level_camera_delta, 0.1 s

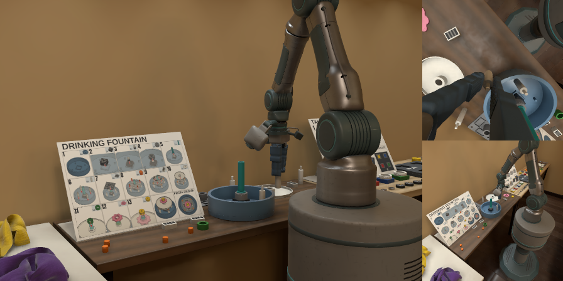R 224 346 1595, -1 100 0, -50 0 -87, 18. Base. Camera 470, 0 14 99, 100 1 0

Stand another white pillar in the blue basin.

R468480502499501500482 B500500500
